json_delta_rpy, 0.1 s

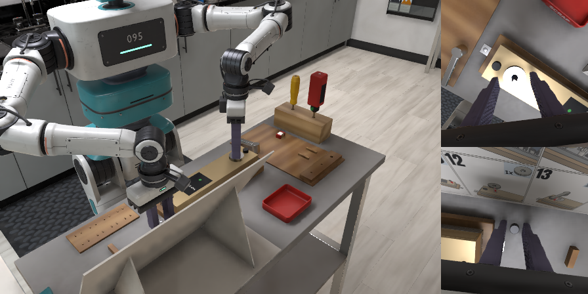R 493 -179 12, 0 0 -100, 7 -100 0, 28. L 431 122 94, 0 0 -100, 72 -69 -1, 55. Base. Camera 1088 -489 696, -64 53 -55, 65 76 -2

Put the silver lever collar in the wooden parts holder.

{"left": {"position": {"x": -0.4, "y": -0.2, "z": -0.4}}}
